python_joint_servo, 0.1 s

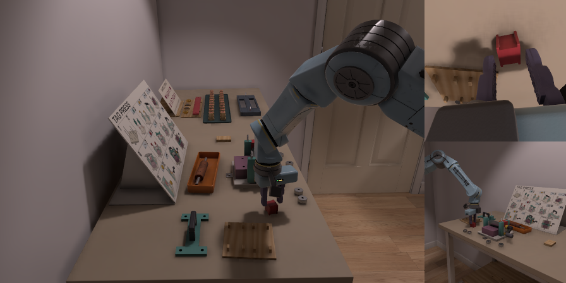R joints -28 57 -31 88 23 54 -12, 631 98 40, -1 1 -100, -34 -94 0, 34. Torso joints 581. Base. Camera 127 605 529, 76 -51 -41, -57 -82 -3
arm.servo_j([-0.489, 0.993, -0.535, 1.533, 0.393, 0.945, -0.211])
arm.gripper.move(0.034)
torso.move(0.581)
base.move(0.000, 0.000, 0.000)

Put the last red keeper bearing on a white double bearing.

arm.servo_j([-0.480, 1.004, -0.525, 1.542, 0.409, 0.918, -0.217])
